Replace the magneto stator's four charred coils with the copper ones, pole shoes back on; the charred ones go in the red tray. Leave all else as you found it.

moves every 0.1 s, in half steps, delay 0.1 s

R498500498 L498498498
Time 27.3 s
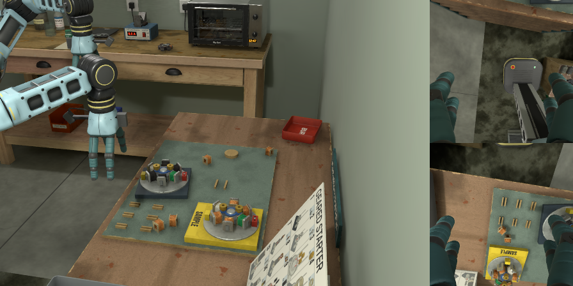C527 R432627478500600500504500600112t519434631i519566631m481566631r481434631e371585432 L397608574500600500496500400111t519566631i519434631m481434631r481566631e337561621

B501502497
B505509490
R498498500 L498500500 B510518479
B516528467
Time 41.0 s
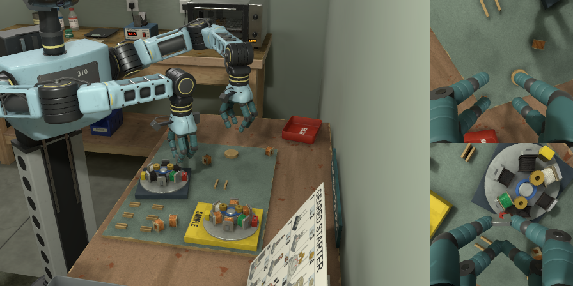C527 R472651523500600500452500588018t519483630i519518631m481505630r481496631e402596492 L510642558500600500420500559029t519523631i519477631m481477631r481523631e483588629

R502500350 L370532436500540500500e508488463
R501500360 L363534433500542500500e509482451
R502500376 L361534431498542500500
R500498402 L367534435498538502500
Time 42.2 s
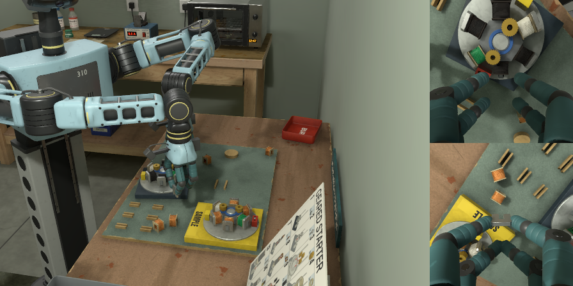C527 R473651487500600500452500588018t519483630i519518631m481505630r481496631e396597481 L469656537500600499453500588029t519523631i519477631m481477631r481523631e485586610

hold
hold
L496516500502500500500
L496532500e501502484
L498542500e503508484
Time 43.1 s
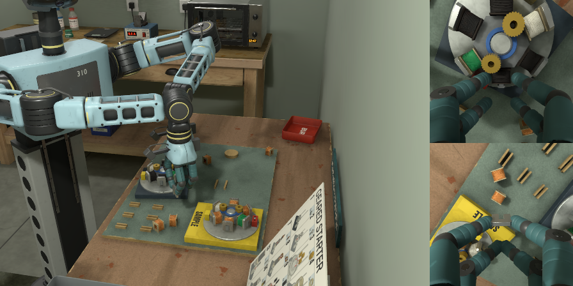C527 R473651487500600500452500588018t519483630i519518631m481505630r481496631e396597481 L469664537500600501453499588022t519519631i519481631m481481631r481519631e486587608

Rt500528485i500456467 Lt500501500i500501500m500505500r500495500
Lt500501500m500505500r500495500
L498500500m500505500r500495500
Lm500505500r500495500
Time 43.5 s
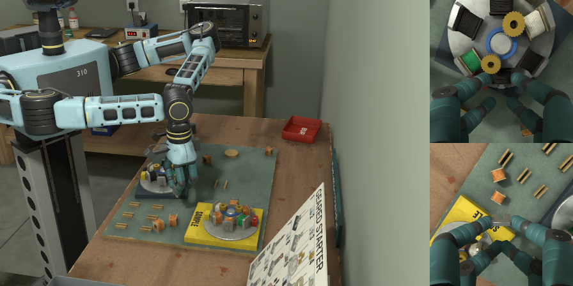C527 R473651487500600500452500588018t519483630i519517631m481505630r481496631e396597481 L469664537500600500453500588022t519519631i519481632m481486631r481514631e486588608

Lm500505500r500495500
Lm500505500r500495500
Lm500505500r500495500
Lm500505500r500495500
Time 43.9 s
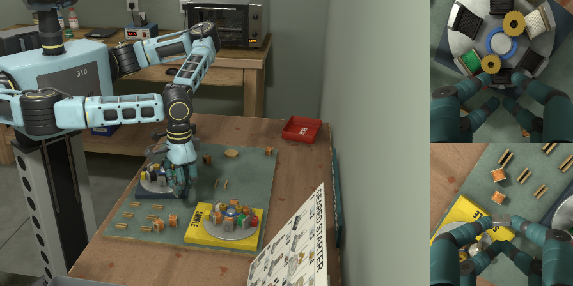C527 R473651487500600500452500588018t519483630i519517631m481505630r481496631e396597481 L469664537500600500453500588022t519519631i519481631m481491631r481509631e486588608

Lt500487495i500519492m500516491r500484491
Lt500476488i500536480m500531477r500469477
Lt500469482i500545467m500540463r500460463
Lm500538465r500462465
hold
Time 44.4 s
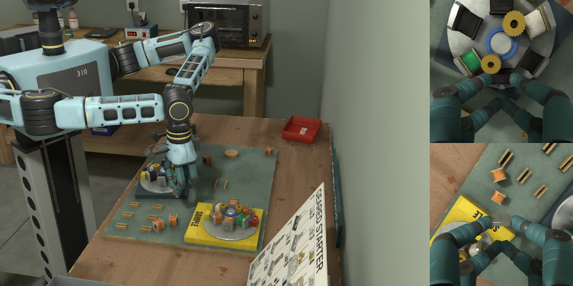C527 R473651487500600500452500588018t519483630i519517631m481505630r481496631e396597481 L469665537500600500453500588016t519516629i519483631m481495630r481505630e486588608

Lt500472484m500538466r500462466
L498498500
L506498506
L515498511
L523498515
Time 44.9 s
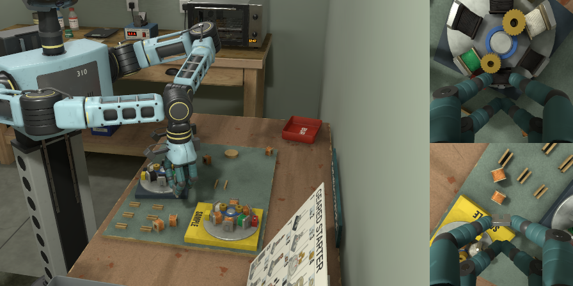C527 R473651486500600500452500588018t519483630i519517631m481505630r481496631e396597481 L470665537500600500453500588016t519516629i519483631m481495630r481505630e486588608

L527498516
L529498518
L527498516
Rt500528486i500456466 L519498511
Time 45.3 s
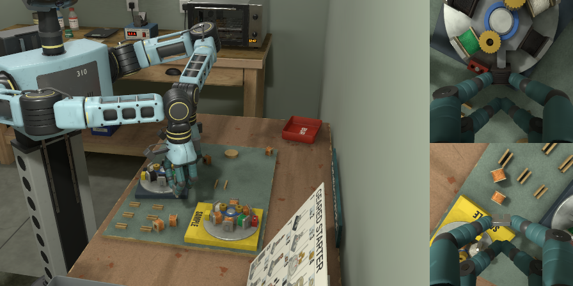C527 R473651486500600500452500588018t519483630i519517631m481505630r481496631e396597481 L474665540500600500453500588016t519516629i519483631m481495630r481505630e486589612

hold
L498498502
hold
hold
